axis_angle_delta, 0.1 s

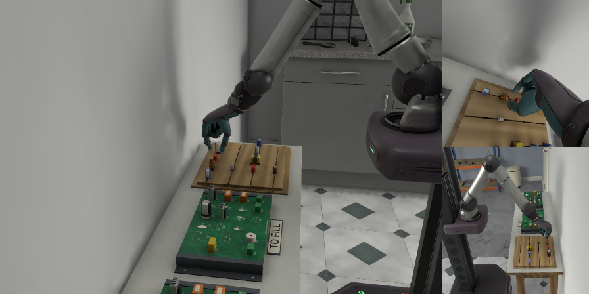R 563 -69 75, 2 -1 -100, 96 -27 3, 11, tips 15 28 125, 15 66 126, 6 43 74, -10 40 66, -21 39 60. Base. Camera 347 1111 586, 15 -91 -39, -99 -17 -1

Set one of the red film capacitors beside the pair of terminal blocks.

position: 0.9 -4.4 -0.7; rotation: -0.01 -0.04 1.00 12.0; gripper: 1.1; thumb: 0.0 0.0 0.0; index: 0.0 0.0 0.0; middle: 0.0 0.0 0.0; ring: 0.0 0.0 0.0; little: 0.0 0.0 0.0
